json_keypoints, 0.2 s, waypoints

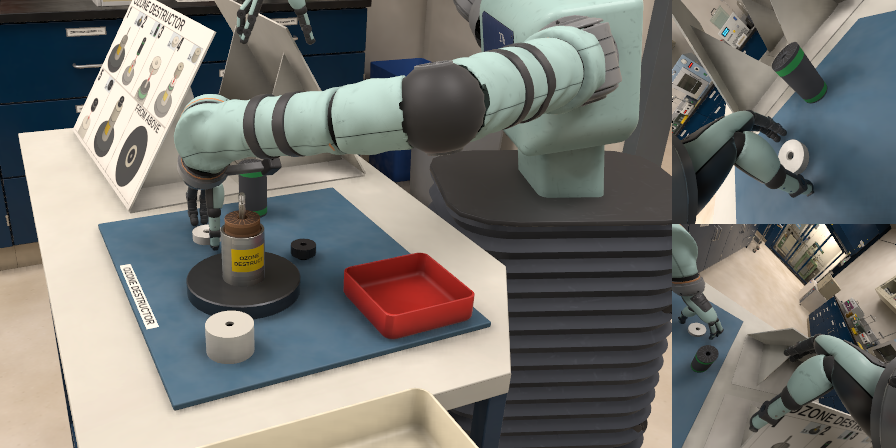R 469 31 1114, 0 0 -100, 100 0 0, 81, tips 13 -10 103, 18 89 104, 3 90 105. L 565 218 882, 0 0 -100, -33 94 0, 68, tips 13 1 105, 18 -79 105, 3 -79 105. Base. Camera 456 1152 1341, -7 -90 -43, -100 6 3
{"right": {"points": [468.8, 31.1, 1233.5, 418.2, 30.9, 1113.6, 518.8, 30.9, 1113.4], "thumb": [12.6, -10.3, 103.3], "index": [17.8, 89.0, 104.3], "middle": [3.4, 89.6, 105.3]}, "left": {"points": [565.5, 218.1, 1002.2, 550.7, 259.5, 882.2, 580.0, 176.7, 882.2], "thumb": [12.7, 1.0, 104.8], "index": [17.9, -79.4, 105.5], "middle": [3.4, -79.5, 105.1]}, "base": [0.0, 0.0, 0.000]}

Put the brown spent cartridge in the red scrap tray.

{"right": {"points": [468.7, 31.1, 1233.4, 418.3, 30.9, 1113.5, 518.9, 30.9, 1113.4]}, "left": {"points": [565.9, 218.5, 1003.4, 551.1, 260.0, 883.4, 580.5, 176.9, 883.3], "thumb": [12.7, 1.1, 104.8], "index": [17.8, -79.7, 105.4], "middle": [3.5, -79.5, 105.7]}, "base": [0.2, 0.0, 0.000]}
